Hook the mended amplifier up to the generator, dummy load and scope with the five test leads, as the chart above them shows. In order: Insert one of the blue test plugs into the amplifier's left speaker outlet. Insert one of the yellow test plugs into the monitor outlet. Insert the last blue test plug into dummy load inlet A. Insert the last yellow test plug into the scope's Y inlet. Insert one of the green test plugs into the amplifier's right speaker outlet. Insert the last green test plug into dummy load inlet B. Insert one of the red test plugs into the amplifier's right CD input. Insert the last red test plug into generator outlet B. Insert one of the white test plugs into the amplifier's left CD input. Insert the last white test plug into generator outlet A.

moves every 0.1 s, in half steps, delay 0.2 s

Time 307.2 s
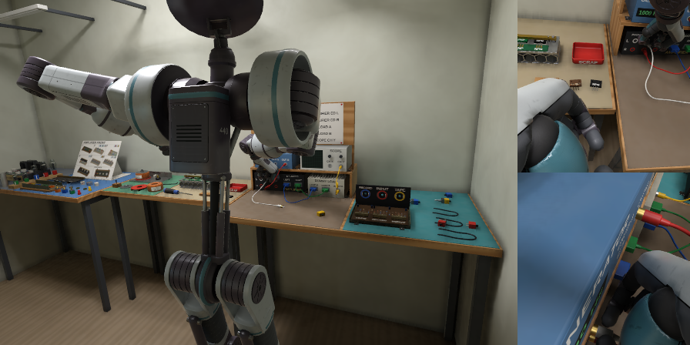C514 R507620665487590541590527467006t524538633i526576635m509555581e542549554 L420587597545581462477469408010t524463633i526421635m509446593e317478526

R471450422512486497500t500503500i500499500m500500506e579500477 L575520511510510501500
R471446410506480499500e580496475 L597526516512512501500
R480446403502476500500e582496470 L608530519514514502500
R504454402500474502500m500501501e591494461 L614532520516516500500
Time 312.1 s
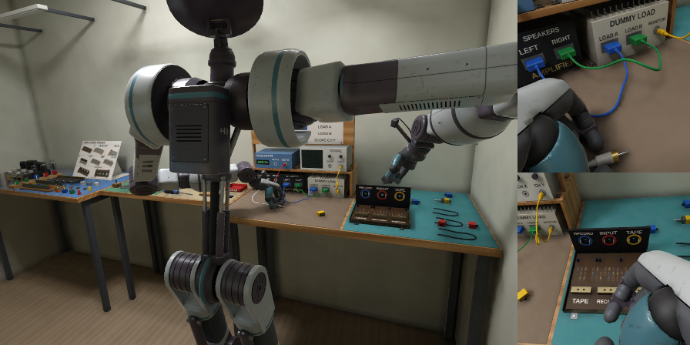C514 R609586513442581508553531579009t524538633i526580635m509555593e624499379 L518637607531593479443500418010t524463633i526421635m509446593e375582564

Lt500497500i501504500
Lt500495500i501505500
hold
Li500505500
Li500505500
Lt499498500i500505500
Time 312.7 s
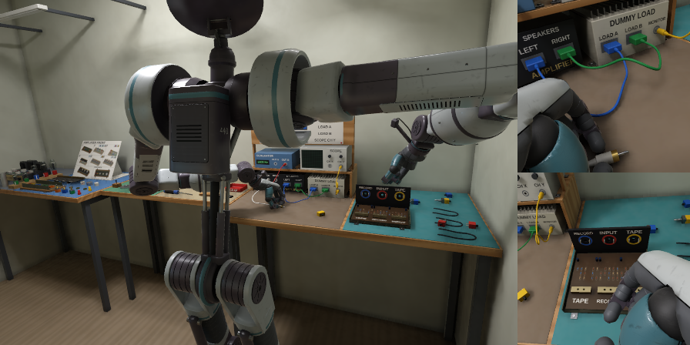C514 R609586513442581508553531579009t524538633i526580635m509555593e624499379 L518637607531593479443500418004t525460633i527425635m509446593e375582564

Lt499497500i500505500
Lt500498499i501503498
Lt501492496i502508495m500500497
L500502502t502485492i503514491m500501496
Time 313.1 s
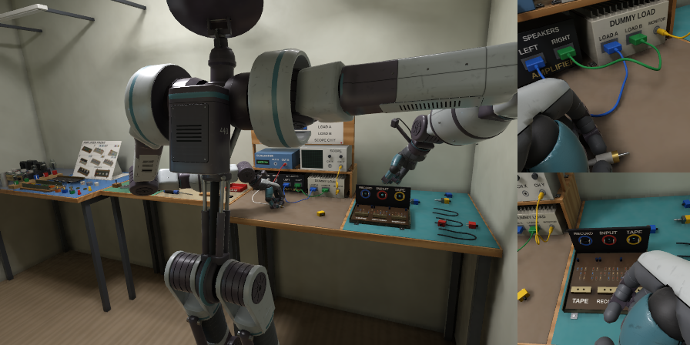C514 R609586513442581508553531579009t524538633i526580635m509555593e624499379 L518637607531593479443500418000t525458633i527429636m509446593e375582564

Lt502484492i503515491
Li502514493m500500496
Lt501488495i502510495m500500496
Lt500492497i500506497m500500496
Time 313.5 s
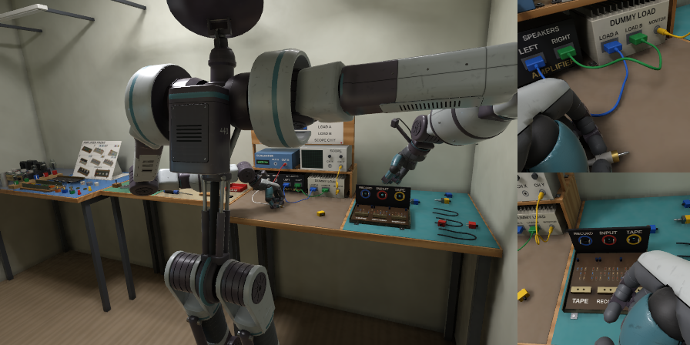C514 R609586513442581508553531579009t524538633i526580635m509555593e624499379 L518637608531593479443500418000t525457632i528431634m509446589e375582564

Li498506497m500500496
Lm500500496
Lm500500496
L500500500
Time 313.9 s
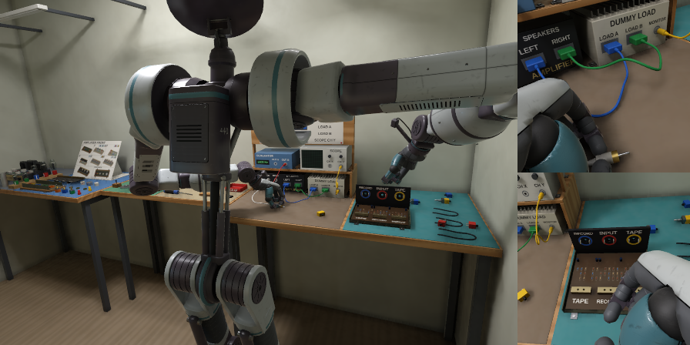C514 R609586513442581508553531579009t524538633i526580635m509555593e624499379 L518637608531593479443500418000t524457632i527431634m509446584e375582564

L500494500t501492497m500499497
L500488500500498500500
L500474500500494500500
L498460500500486500500
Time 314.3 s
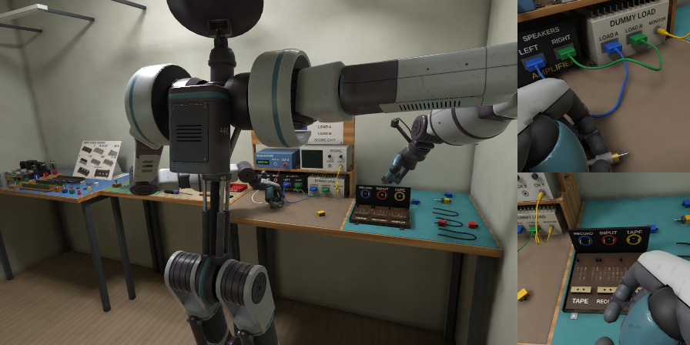C514 R609586513442581508553531579009t524538633i526580635m509555593e624499379 L518637608531593479443500418000t524457633i528431635m509446580e375582565

L498442502498474500500
L498432504496462501500t502491496i501507497m500499500
L497424506496452503500t502489495i501509496
L495422505496446503500t503488494i502511495e538520503
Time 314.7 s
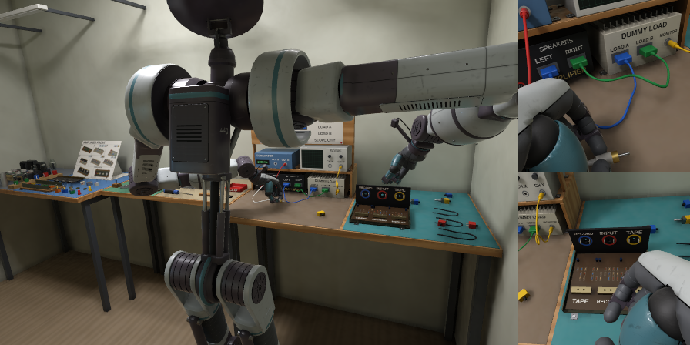C514 R609586513442581508553531579009t524538633i526580635m509555593e624499379 L518628608533592482453500412000t524457633i528431635m509445579e375582564

L495422505496442503500t503486493i503512493e551522508
L495424507496440503500t503484492i503514492e565524512
L493432509496440503500t502483491i502515491e573522515
L490438515496442503500
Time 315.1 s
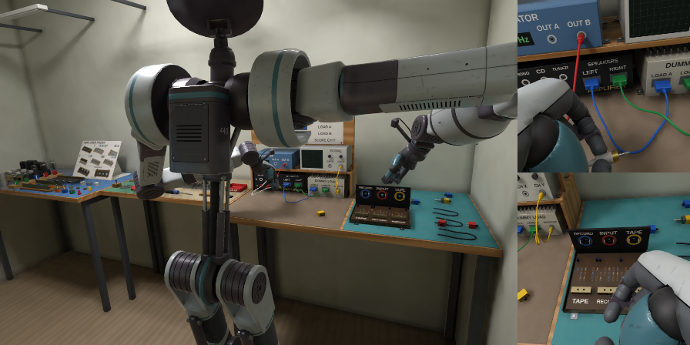C514 R609586513442581508553531579009t524538633i526580635m509555593e624499379 L517611610538592492489496401000t525457633i528431635m509444579e382586564

L485446524496442503500t502481490i501517490
L478458536496440503500t503481490
L472470547496440501500e565506514
L474482551496444501500e547488526
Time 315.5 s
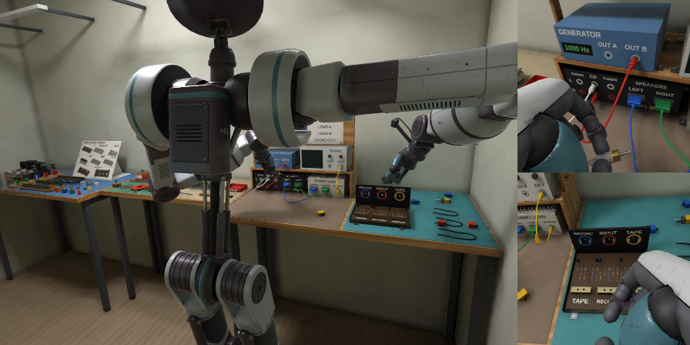C514 R609586513442581508553531579009t524538633i526580635m509555593e624499379 L514598613539592505532492406000t525456633i530431635m509444579e397591566

L480494548496456501500e508438563
L487500543496466501500e481400586
L487502541498470500500e480396580
L491504543498470500500e494410562
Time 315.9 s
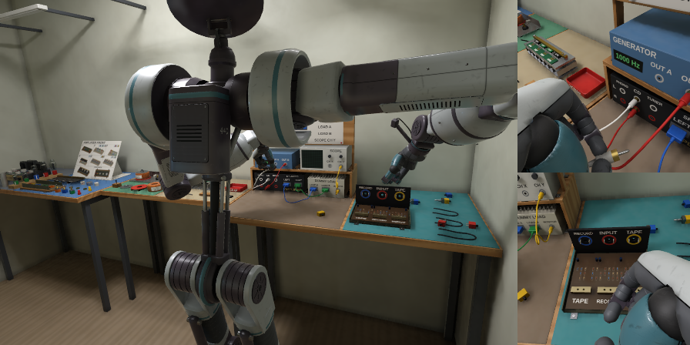C514 R609586513442581508553531579009t524538633i526580635m509555593e624499379 L509594624535592517565489425000t525456633i527431635m509444579e405587573

L497508556496466500500e516428550
L508508567496464500500e533446540
L514514564496472500500e541472525
L518508555500484498500
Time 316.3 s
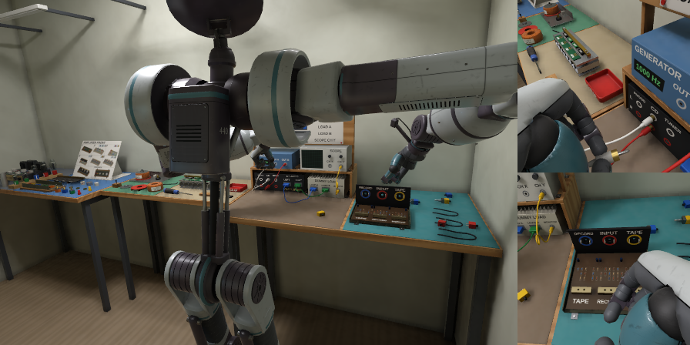C514 R608586513442581508553531579009t524538633i526580635m509555593e624499379 L507594634531592524581488443000t525456633i527431635m509444579e404567587

L512504538500492498500
L507504521500496500500
Lt503483492i503515492
Lt503487494i502511495m500500499
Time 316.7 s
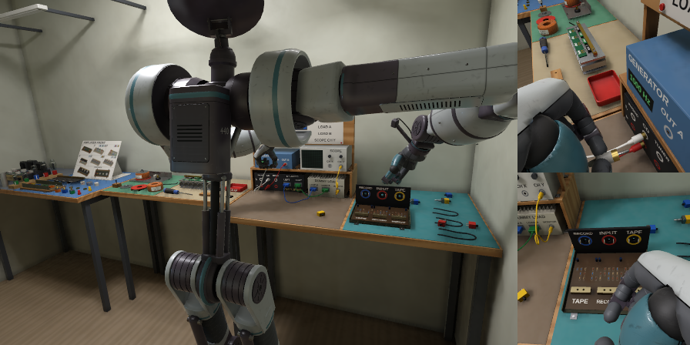C514 R609586513442581508553531579009t524538633i526580635m509555593e624499379 L510597646528592527589486456000t525456633i527431635m509444579e411564591

Lt502491496i501508497m500499498
Li501508496m500500499
hold
hold
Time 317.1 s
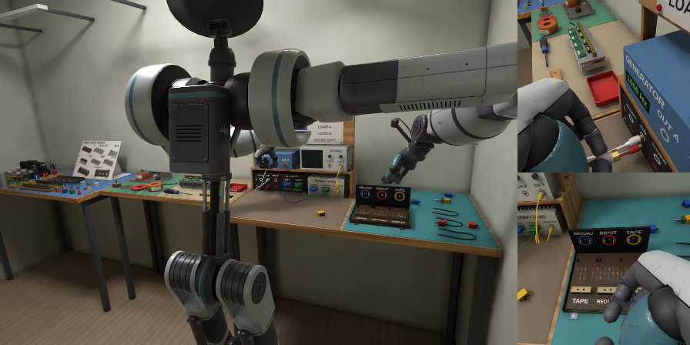C514 R609586513442581508553531579009t524538633i526580635m509555593e624499379 L510597647528592527589486457000t525456633i527431636m509444578e412564591

L501500504
L504498513498498502500
L511496524494496503500
L518494534489494505500
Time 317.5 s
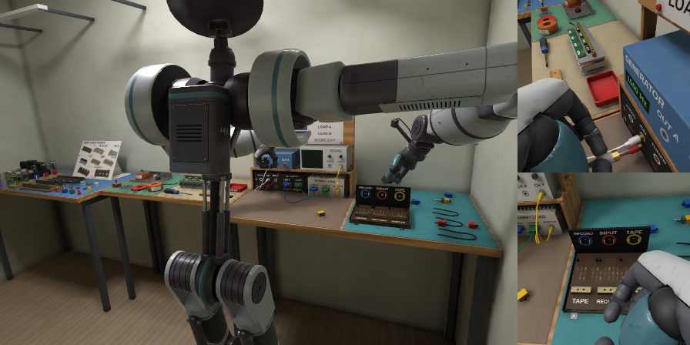C514 R609586513442581508553531579009t524538633i526580635m509555593e624499379 L510597647528592527589486457000t525456633i527431636m509444578e412564591

L517494538491494505500e540480515
L516496534494496503500e533480512
L511498526i502509495m500500501
L508498515i502508495
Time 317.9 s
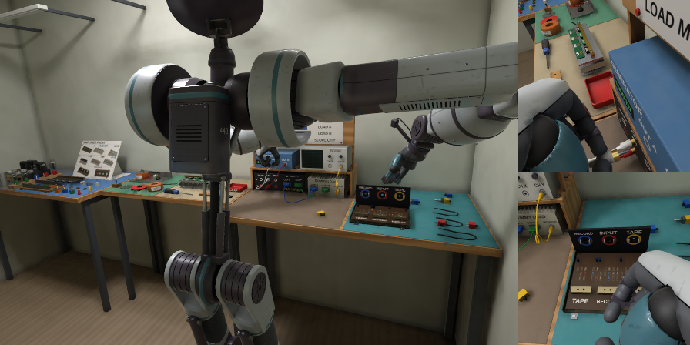C514 R609586513442581508553531579009t524538633i526580635m509555593e624499379 L513596654524594523591486461000t525456633i527431636m509444578e420561593

L503502508
L503500508
L503498508
hold
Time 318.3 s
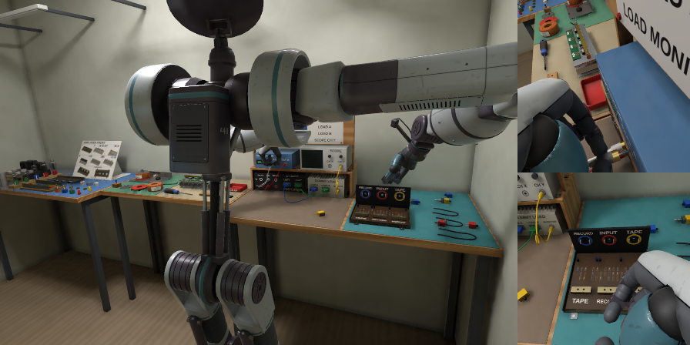C514 R609586513442581508553531579009t524538633i526580635m509555593e624499379 L514596658523595521591486462000t525456633i528431636m509444578e423559594

L502500502
Lt502490495i501510495
Lt502488494i502512494
Lt502486493i502514493
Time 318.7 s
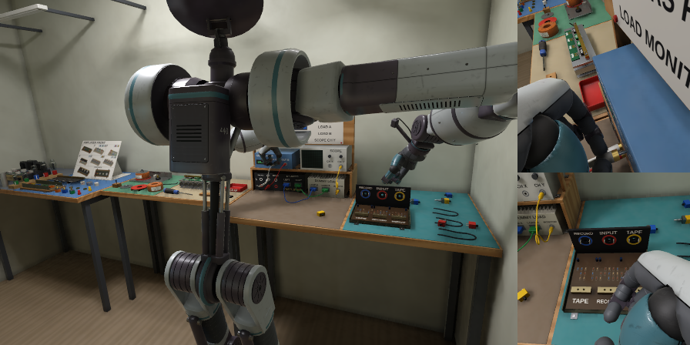C514 R609586513442581508553531579009t524538633i526580635m509555593e624499379 L515596659523595522591486462000t525456633i528431636m509444579e424559594

L500500502t502487493i502512493
L501500504t503480489i504518489
L503500508t505474484i506524483
L505500511t505471481i506527480
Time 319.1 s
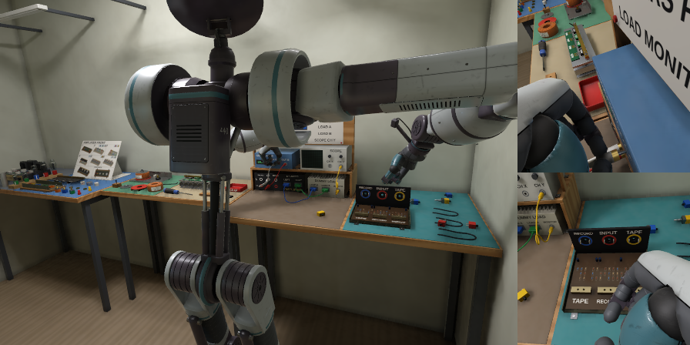C514 R609586513442581508553531579009t524538633i526580635m509555593e624499379 L515596659523595522591486462000t525456633i527431636m509444579e424559594

L506500513
L506500513
L506498513
L506500515
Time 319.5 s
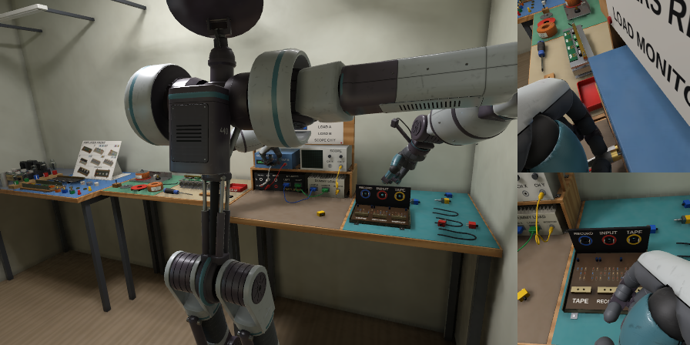C514 R609586513442581508553531579009t524538633i526580635m509555593e624499379 L515596660523595521591486462000t524455633i527431636m509444579e425559594

L508500517
hold
Lt505473482
hold
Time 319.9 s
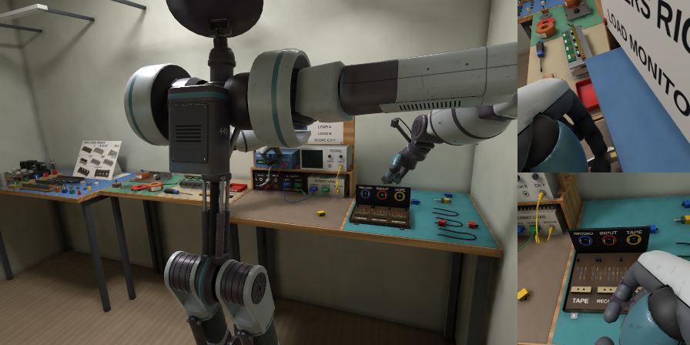C514 R608586513442581508553531579009t524538633i526580635m509555593e624499379 L516596661523595522591486462000t524455633i527431636m509444579e426559594

hold
L503500506t504480488i505521486
L500500500t501494497i501507497
Lt500501500i501500500
Li500499500
L502500500t500501500i500499500
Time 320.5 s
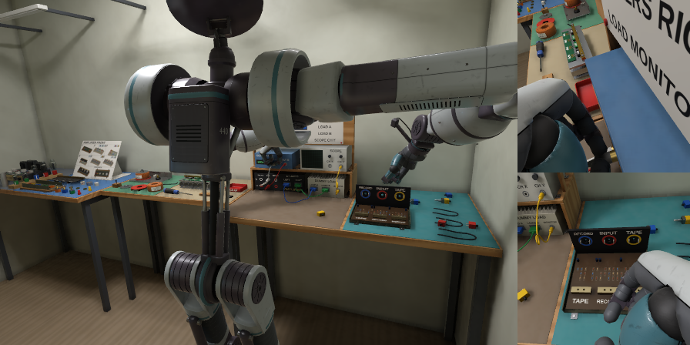C514 R609586513442581508553531579009t524538633i526580635m509555593e624499379 L516596661523595522591486462000t523455633i527431636m509444579e426559594

L500500498i500499500
L499496496t501503500i500497500
L495490489504502499500t501507500i499492499m500501505
L489478478509508495500t501508500i499491499m500500507e460498501
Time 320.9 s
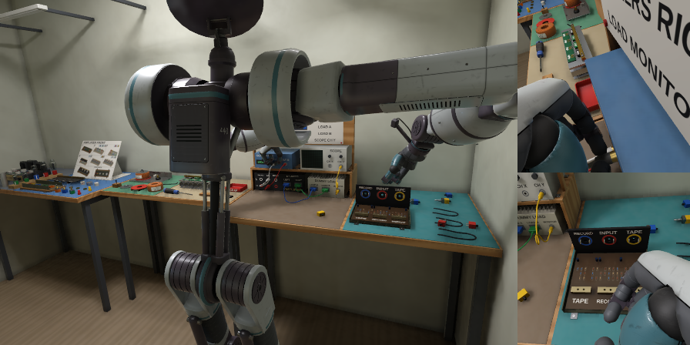C514 R609586513442581508553531579009t524538633i526580635m509555593e624499379 L516596661523595522591486462000t523457633i527429637m509444579e426559594

L480466465513512494500t500504500i499494499m500500507e442496499
L470452450513516492500m500500507e426496495
L462444435513520492500t500499500m500501506e414496492
L451446425513524492500i500501500m500501506e401494486
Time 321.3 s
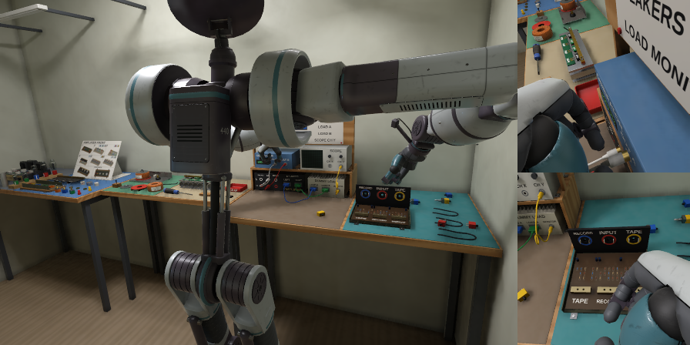C514 R609586513442581508553531579009t524538633i526580635m509555593e624499379 L514591657527593526589486456011t524464633i526420636m509444585e418558594

L443448421511526491500e390490480
L431454421511526489500e377486471
L421468422509526489500e366484459
L412476425509528489500e355476448
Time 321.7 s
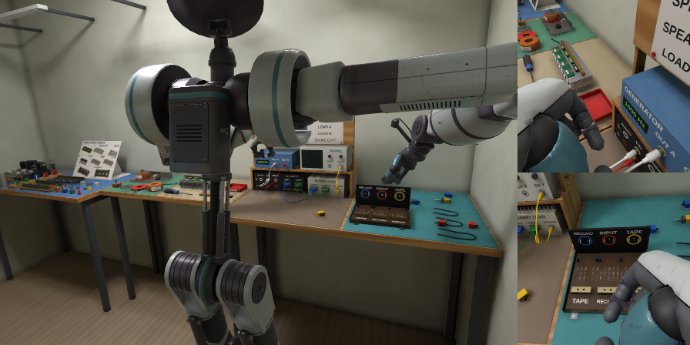C514 R609586513442581508553531579009t524538633i526580635m509555593e624499379 L505579642538588530579486441010t524463633i526421635m509446592e398557591

L410478429509526489500e350464437
L417486433507524489500e361456435
L430486443505520491500e381450437
L451494460503514494500
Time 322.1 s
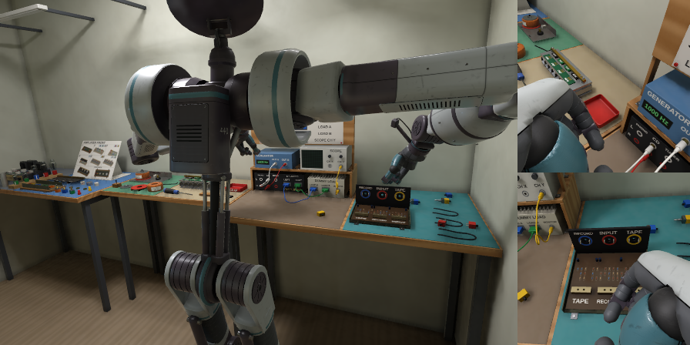C514 R609586513442581508553531579009t524538633i526580635m509555593e624499379 L488573626550582529565487426009t524463633i526421635m509446593e368552581

L471492476502510496500
L487500490
L496500498
hold
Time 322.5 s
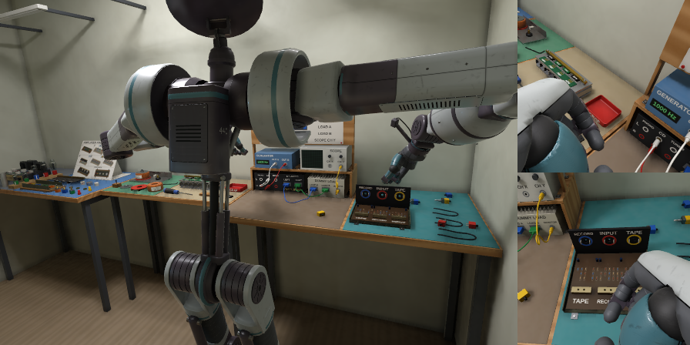C514 R608586513442581508553531579009t524538633i526580635m509555593e624499379 L477571616557578526556487418009t524463633i526421635m509446593e349544570

hold
hold
hold
hold
